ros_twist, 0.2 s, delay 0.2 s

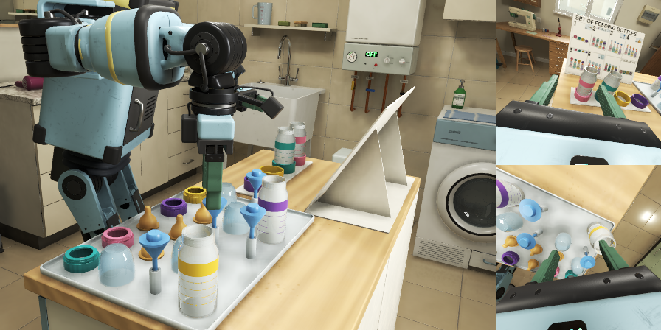R 401 -680 172, -1 0 -100, 25 -97 0, 75. L 436 117 162, 89 -42 -18, -43 -90 -1, 74. Base. Camera 509 -1300 416, -8 95 -31, 99 10 5

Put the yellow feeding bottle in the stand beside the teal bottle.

right_twist: {linear: {x: -0.011, y: -0.064, z: -0.036}, angular: {x: 0.00, y: 0.00, z: 0.00}}
right_gripper: {position: 0.075}
left_twist: {linear: {x: 0.000, y: 0.000, z: 0.000}, angular: {x: 0.00, y: 0.00, z: 0.00}}
left_gripper: {position: 0.074}
cmd_vel: {linear: {x: 0.000, y: 0.000}, angular: {z: 0.00}}
